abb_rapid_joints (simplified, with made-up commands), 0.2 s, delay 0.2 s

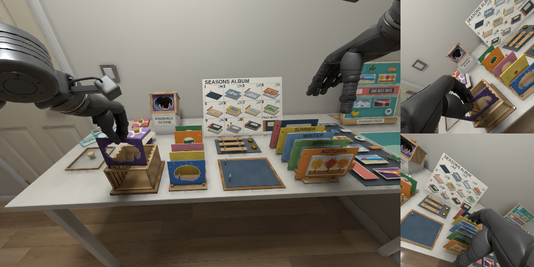R joints 136 46 -81 88 -91 98 -138, 530 -242 306, 0 0 -100, 100 0 0, 96, tips 15 -12 123, 21 106 124, 4 106 125, -13 107 122, -28 104 102. L joints 140 62 -93 118 85 -91 54, 465 269 210, 5 8 -100, -100 -2 -6, 0, tips 15 -40 124, 23 -54 125, 6 -52 125, -10 -43 56, -22 -42 51. Torso joints 167. Base. Camera 183 11 417, 84 11 -54, 11 -99 -2
T_ROB_R: MoveAbsJ [136.1,45.6,-81.1,87.9,-91.4,97.7,-137.9], v10, fine, tool0;
T_ROB_R: g_MoveTo 96.0;
T_ROB_R: Set_thumb [15.0,-12.0,123.1];
T_ROB_R: Set_index [21.1,105.6,124.2];
T_ROB_R: Set_middle [3.9,106.3,125.3];
T_ROB_R: Set_ring [-12.5,106.7,121.6];
T_ROB_R: Set_little [-28.1,104.4,102.2];
T_ROB_L: MoveAbsJ [140.3,62.3,-93.0,118.1,85.3,-90.7,54.2], v10, fine, tool0;
T_ROB_L: g_MoveTo 0.0;
T_ROB_L: Set_thumb [15.1,-39.7,124.4];
T_ROB_L: Set_index [23.3,-54.0,125.2];
T_ROB_L: Set_middle [6.0,-51.8,125.3];
T_ROB_L: Set_ring [-10.5,-42.9,55.8];
T_ROB_L: Set_little [-21.9,-41.6,51.2];
Set_torso [166.6];
Set_base [0.0,0.0,0.0];

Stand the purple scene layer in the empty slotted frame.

T_ROB_L: MoveAbsJ [138.8,63.7,-93.3,119.7,84.3,-89.1,55.2], v40, fine, tool0;
T_ROB_L: Set_thumb [15.5,-53.8,119.4];
T_ROB_L: Set_index [22.4,-47.3,122.3];
T_ROB_L: Set_middle [5.8,-43.7,121.3];
T_ROB_L: Set_ring [-10.2,-42.3,55.8];
T_ROB_L: Set_little [-21.2,-40.7,51.8];
Set_base [0.1,0.0,0.0];
